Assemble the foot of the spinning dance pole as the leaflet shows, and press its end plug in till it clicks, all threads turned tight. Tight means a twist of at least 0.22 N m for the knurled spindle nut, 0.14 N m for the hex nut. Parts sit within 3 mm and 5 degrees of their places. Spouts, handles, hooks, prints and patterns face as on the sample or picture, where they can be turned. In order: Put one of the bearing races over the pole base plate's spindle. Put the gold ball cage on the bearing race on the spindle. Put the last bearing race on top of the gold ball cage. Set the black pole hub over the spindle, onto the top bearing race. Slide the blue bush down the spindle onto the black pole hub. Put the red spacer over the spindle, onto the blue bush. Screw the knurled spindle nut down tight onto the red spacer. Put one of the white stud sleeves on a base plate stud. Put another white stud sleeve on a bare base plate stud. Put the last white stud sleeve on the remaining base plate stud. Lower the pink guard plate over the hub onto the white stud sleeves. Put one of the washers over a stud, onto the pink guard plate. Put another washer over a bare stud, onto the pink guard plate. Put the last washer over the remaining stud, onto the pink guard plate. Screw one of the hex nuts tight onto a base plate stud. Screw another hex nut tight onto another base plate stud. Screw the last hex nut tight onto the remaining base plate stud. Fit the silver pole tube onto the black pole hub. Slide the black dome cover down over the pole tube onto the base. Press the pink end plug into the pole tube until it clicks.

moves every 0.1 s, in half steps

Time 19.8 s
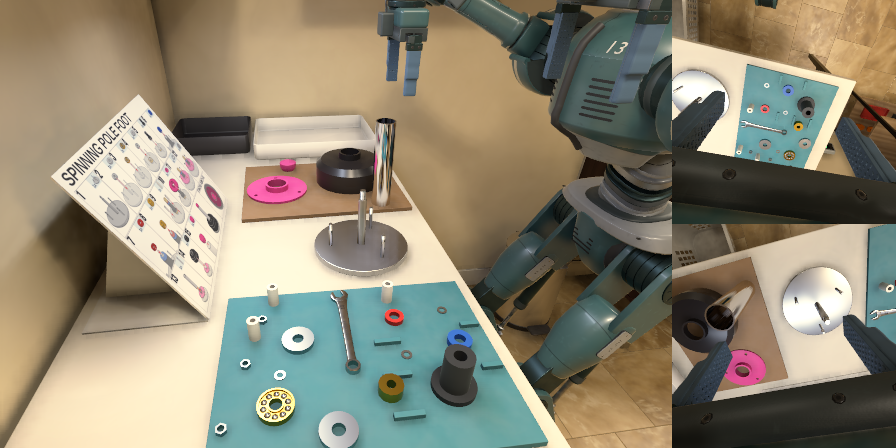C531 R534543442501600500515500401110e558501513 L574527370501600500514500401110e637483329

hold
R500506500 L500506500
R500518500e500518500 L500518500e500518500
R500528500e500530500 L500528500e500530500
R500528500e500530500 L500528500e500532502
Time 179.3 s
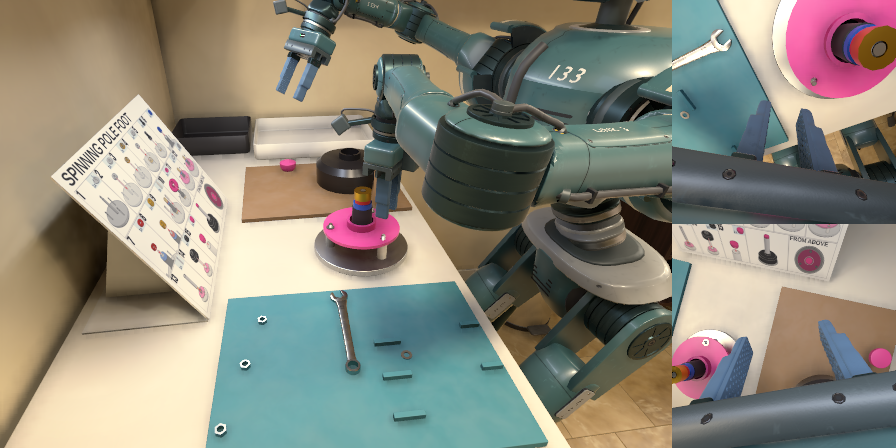C531 R479553466459586472443500582066e553523534 L525586396500600500550500587027e533532325

L509530390498524498500
L509530390500524498500
L509530390500526500500
L509528392498526500500
L509532392498526500500
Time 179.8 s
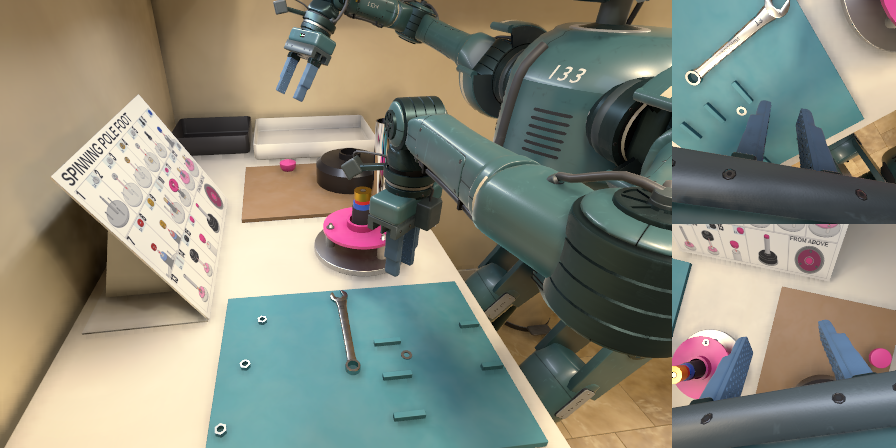C531 R479553466459586472443500582066e553523534 L528593368500600500568500573027e550537299

L509538394498524500500
L508556412500520500500
L504574436500516500500
L502574464498510500500
L501558484
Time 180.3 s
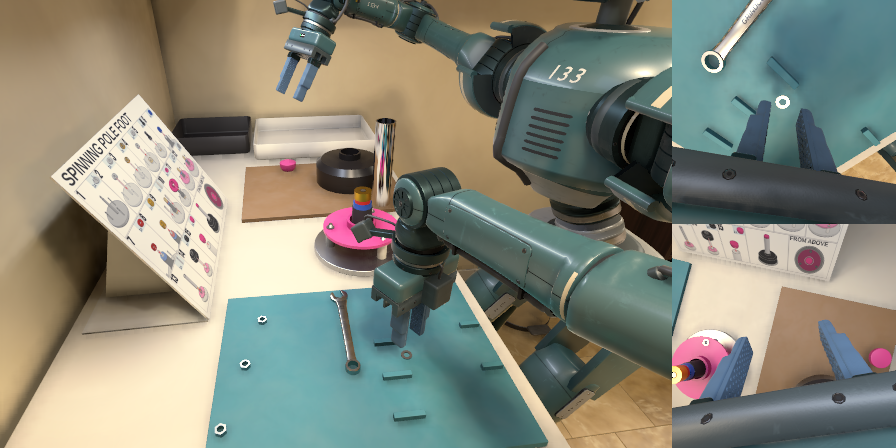C531 R479553466459586472443500582066e553523534 L530608350500600500578500563027e567544286

L500530498
hold
L500500502
L500500500e498490500
Le498490500
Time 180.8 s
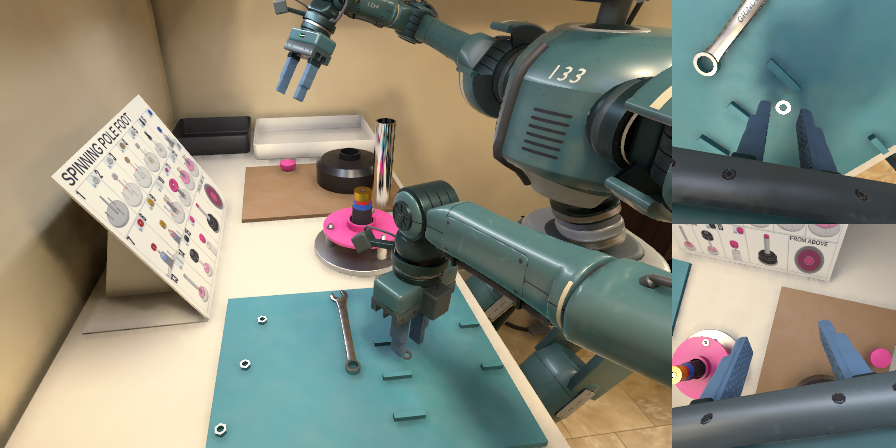C531 R479553466459587472443500582066e553523534 L530612350500600499578500563027e567546287

hold
hold
L500512500
L502522498502500500500
L502524498
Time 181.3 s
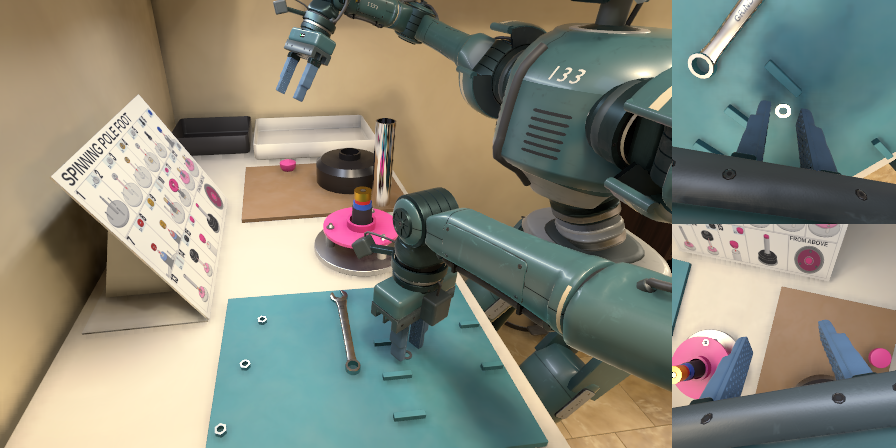C531 R479553466459587472443500582066e553523534 L530615350500600500578500563027e567546286

L500518498
L500510500
hold
hold
L500500500500500500473
hold
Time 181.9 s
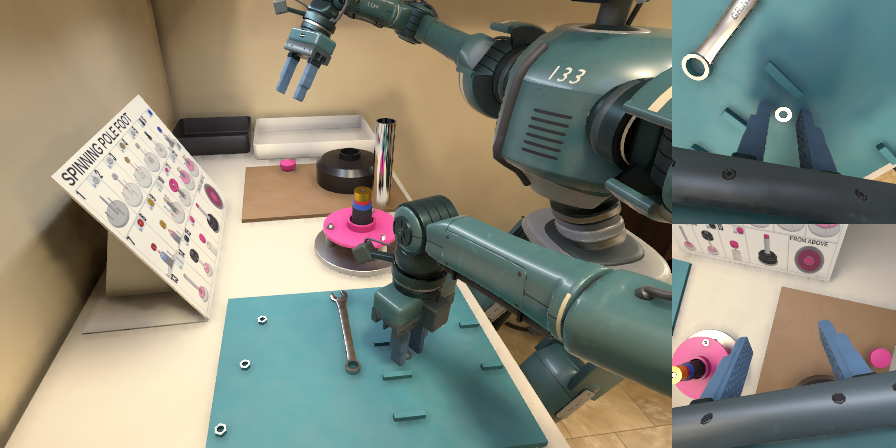C531 R479553466459587472443500582066e553523534 L530616350500600500578500563022e567547286

hold
hold
hold
hold
L500480502
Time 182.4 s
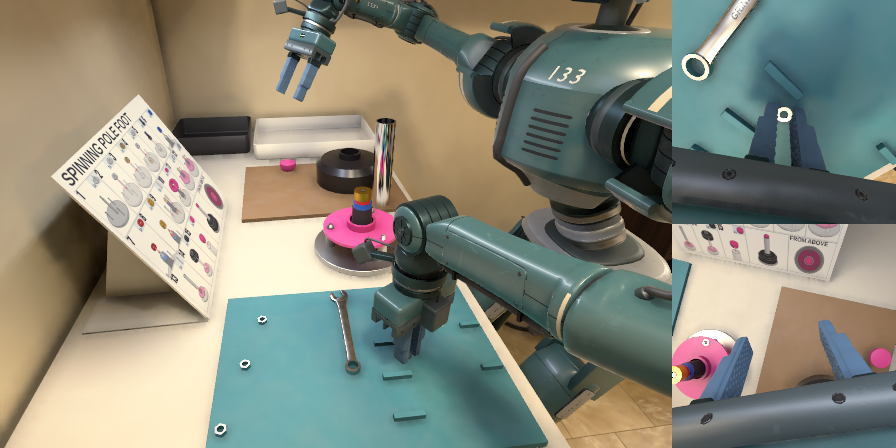C531 R479553466459587472443500582066e553523534 L530616350500600500578500563014e567547286

L499456506500498500500
L498436524500492500500
L498432548500484498500
L496448576500474500500
L493470594500468500500
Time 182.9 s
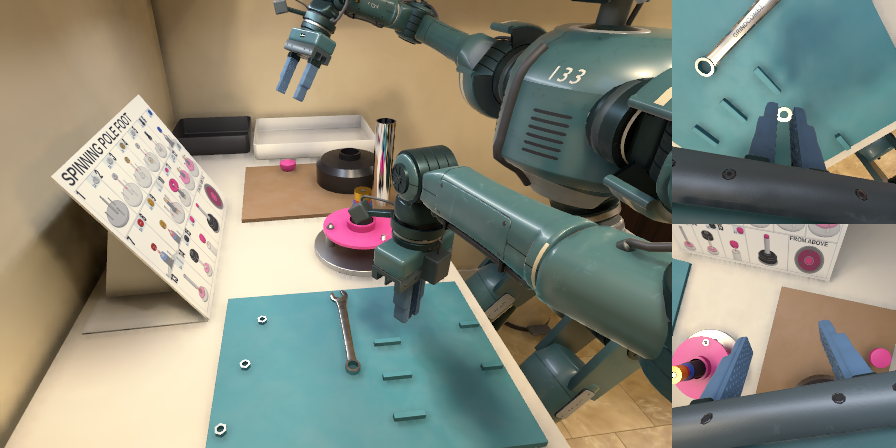C531 R479553466459587472443500582066e553523534 L529602359500600500570500571014e559543291

L494484602500466500500
L494486604500466500500e420494581
L494486604500464500500e428494584
L494484604502464500500e435490591
Re500500500 L494484602502464500500e443494592
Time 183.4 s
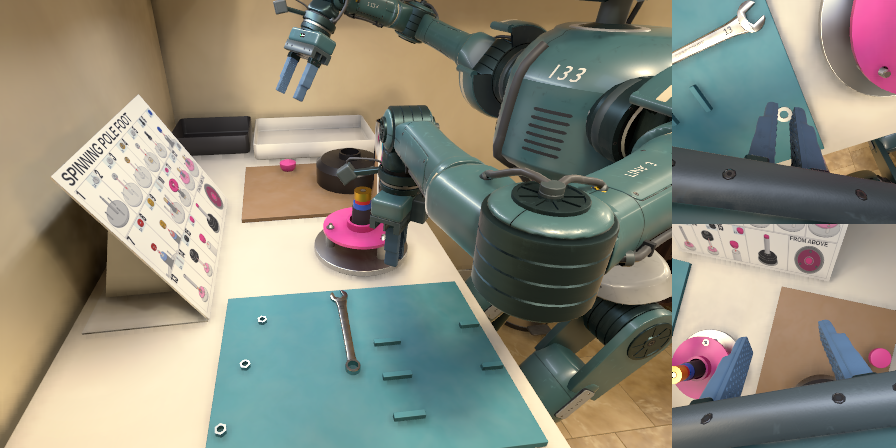C531 R479553466459587472443500582066e553524534 L527598386500600500545500589014e539541313

L494484600502466500500
L495490596502468500500
L497504585500472500500
L495518554500482500500
L498532524502490500500
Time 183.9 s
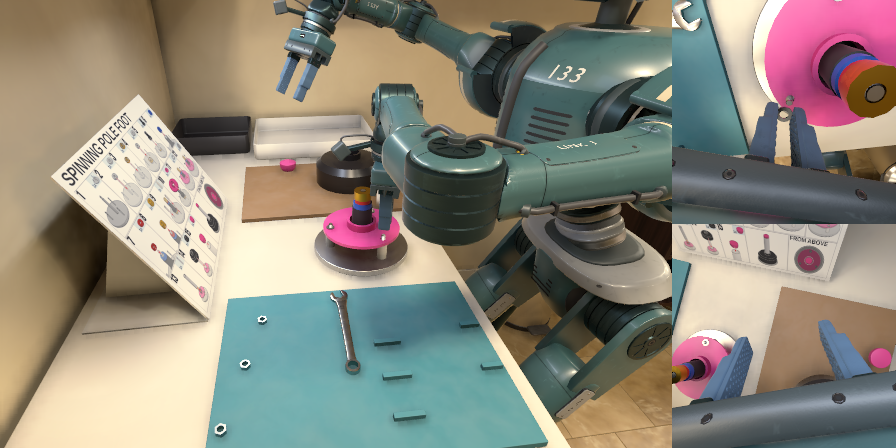C531 R479553466459587472443500582066e553523534 L526598408501600500521500598014e530542334

L499526506
hold
hold
L500500498
hold
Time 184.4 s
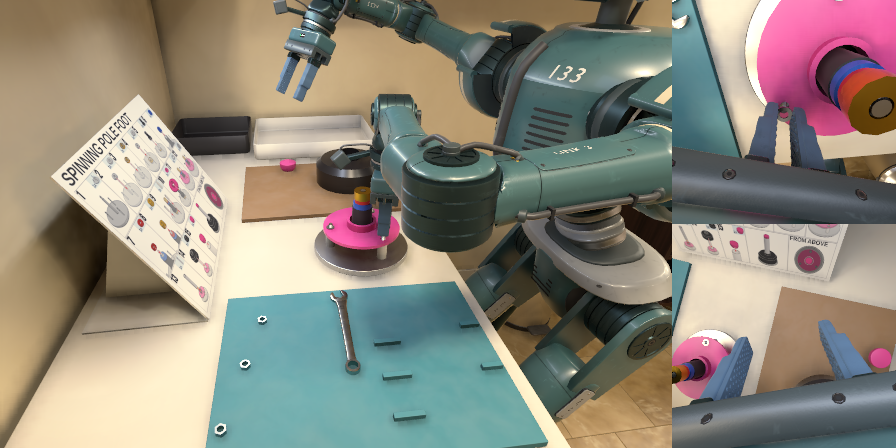C531 R479553466459586472443500582066e553523534 L526601409500600501519499598014e530544334

L500504500
L500508500498500502500
L500512500
L500512500
L500512500
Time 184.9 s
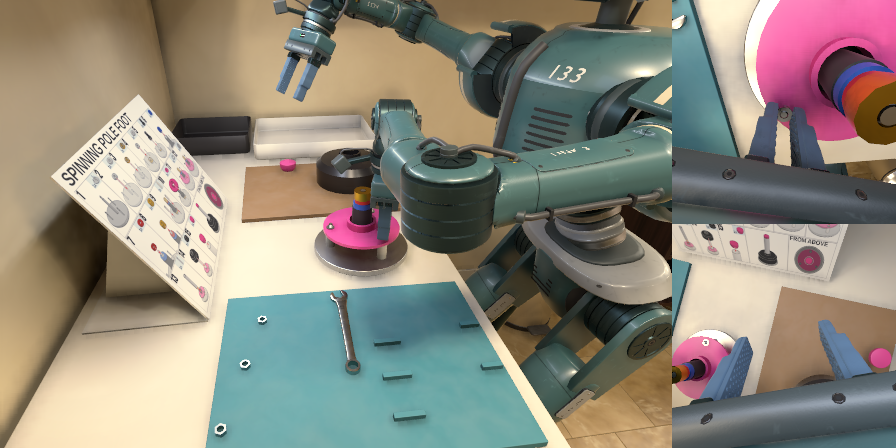C531 R479553466459587472443500582066e553523534 L526603409500600500519500598014e530545335

L498514500
L498510500
L500504500
hold
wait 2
L500500500500500500510
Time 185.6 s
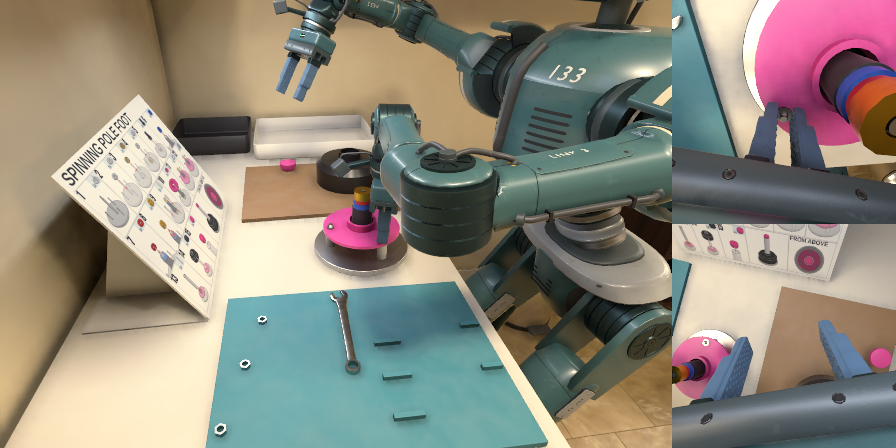C531 R479553466459587472443500582066e553523534 L526605409500600500519500598014e530546335

hold
hold
hold
L500498500
L497480495
L487466490
